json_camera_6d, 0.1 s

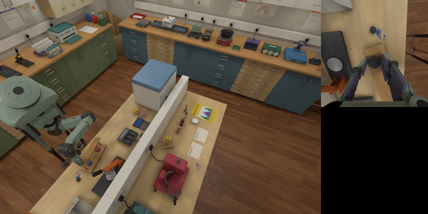R -615 425 1227, -1 64 77, -83 -44 36, 38. Base. Camera 1384, 1 -64 -77
{"arm": {"position": [-0.615, 0.425, 1.227], "rotation": [-0.564, 0.634, -0.530, -0.826, -0.438, 0.356], "gripper": 0.038}, "base": [0.000, 0.000, 0.000]}

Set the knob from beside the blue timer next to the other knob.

{"arm": {"position": [-0.615, 0.425, 1.226], "rotation": [-0.872, 0.372, -0.317, -0.489, -0.673, 0.554], "gripper": 0.038}, "base": [0.000, 0.000, 0.000]}
